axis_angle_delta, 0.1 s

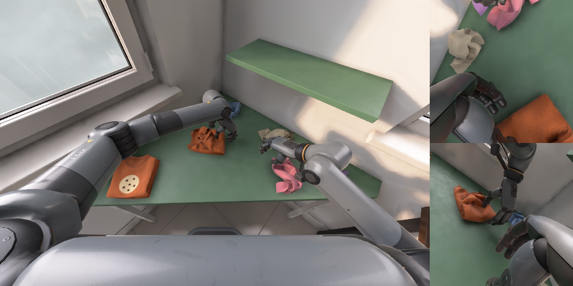R 423 -221 892, 16 12 -98, 80 56 20, 39, tips 17 19 124, 26 75 125, 6 75 125, -15 75 121. L 565 -44 828, 0 27 -96, 0 96 27, 46, tips 17 -16 123, 26 -79 125, 6 -78 125, -15 -79 121. Base. Head 0 54. Camera 123 0 1402, 58 0 -81, 0 -100 0

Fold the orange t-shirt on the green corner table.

right position: 0.0 0.0 0.0; rotation: 0.04 0.60 0.80 0.2; gripper: 3.9; thumb: 0.0 -0.1 0.0; index: 0.0 0.1 0.0; middle: 0.0 0.0 0.0; ring: 0.0 0.0 0.0
left position: 0.1 -0.1 -1.2; rotation: -0.42 -0.88 0.23 0.3; gripper: 4.6; thumb: 0.0 0.0 0.0; index: 0.0 0.0 0.0; middle: 0.0 0.0 0.0; ring: 0.0 0.0 0.0
base: 0.0 0.0 0.0
